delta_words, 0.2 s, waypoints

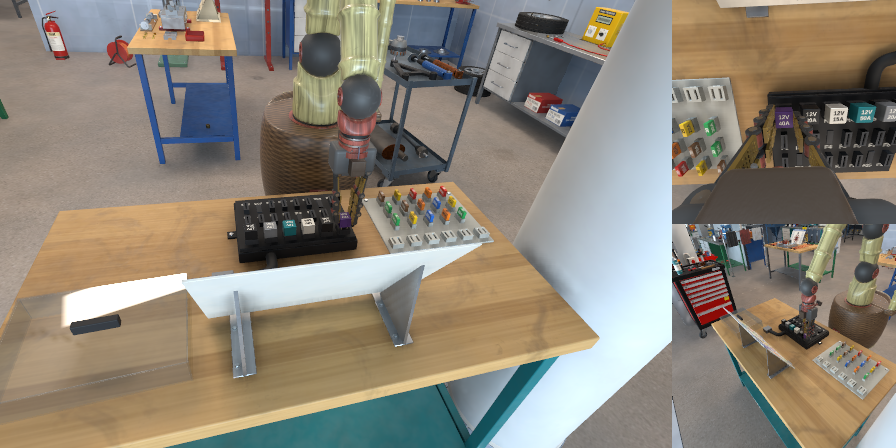R 67 519 708, 0 100 -1, -96 0 -26, 27. Camera 606, 5 61 79, 100 -9 0

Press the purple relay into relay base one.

R down 21 away 1 tipaway 0 close 27
